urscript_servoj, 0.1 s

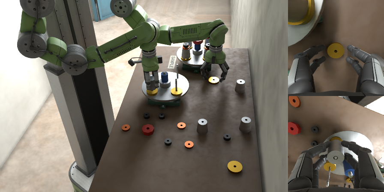R joints -55 -23 60 70 128 137 44, 295 101 113, 0 0 -100, -75 66 0, 25, tips 19 -20 146, 18 21 146, -18 18 145, -18 -19 146. L joints 30 -1 26 75 137 123 -53, 435 401 32, 0 0 -100, 95 33 0, 56, tips 19 36 146, 18 -36 146, -18 -37 146, -18 37 146. Torso joints 829. Base. Camera 1071 -732 960, -55 55 -63, 75 65 -8
servoj([-0.9516, -0.3968, 1.0419, 1.2291, 2.2308, 2.3960, 0.7616]) # right
rq_move(205) # right
set_thumb([0.019, -0.020, 0.146]) # right
set_index([0.018, 0.021, 0.146]) # right
set_middle([-0.018, 0.018, 0.145]) # right
set_ring([-0.018, -0.019, 0.146]) # right
servoj([0.5185, -0.0174, 0.4469, 1.3059, 2.3940, 2.1493, -0.9336]) # left
rq_move(141) # left
set_thumb([0.019, 0.036, 0.146]) # left
set_index([0.018, -0.036, 0.146]) # left
set_middle([-0.018, -0.037, 0.146]) # left
set_ring([-0.018, 0.037, 0.146]) # left
set_torso([0.829])
set_base([0.000, 0.000, 0.0000])

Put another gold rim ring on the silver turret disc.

servoj([-0.9517, -0.3808, 0.9803, 1.2448, 2.2751, 2.3332, 0.8057]) # right
rq_move(234) # right
set_thumb([0.019, -0.010, 0.142]) # right
set_index([0.020, 0.006, 0.141]) # right
set_middle([-0.016, 0.007, 0.141]) # right
set_ring([-0.016, -0.006, 0.141]) # right
rq_move(140) # left
set_base([0.000, 0.000, 0.0001])
